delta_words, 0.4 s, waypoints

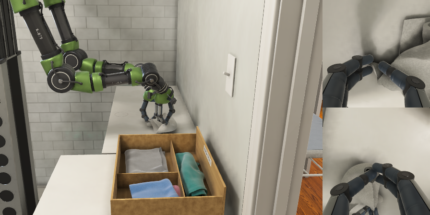R 22 528 1362, 3 100 2, -81 4 -59, 0, tips 0 -7 144, 12 1 146, -12 2 146. L -49 581 1527, -10 97 -20, 92 1 -39, 9, tips 0 12 144, 12 -14 146, -12 -13 146. Base. Camera 602, 0 32 95, 100 -1 0

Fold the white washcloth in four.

R right 0t500527482i500478486m500477487 L right 0 open 5t500504501i500498501m500498501 B500500500
